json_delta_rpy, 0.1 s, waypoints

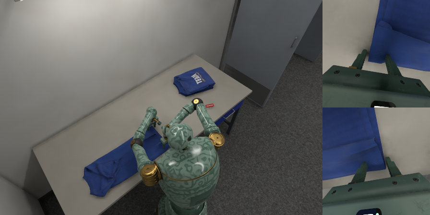R 368 -19 817, -2 6 -100, 17 -98 -6, 54. L 582 15 815, -2 7 -100, -17 98 7, 54. Base. Camera -379 385 2342, 57 -28 -77, -47 -88 -3

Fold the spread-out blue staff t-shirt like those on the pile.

{"right": {"position": {"x": 0.0, "y": 0.1, "z": -2.0}}, "left": {"position": {"x": -0.2, "y": 0.4, "z": -1.1}, "rotation": {"roll": -0.2, "pitch": 0.1, "yaw": 0.0}}, "base": {"forward": -0.1, "left": -0.2, "turn_left": 0.0}}
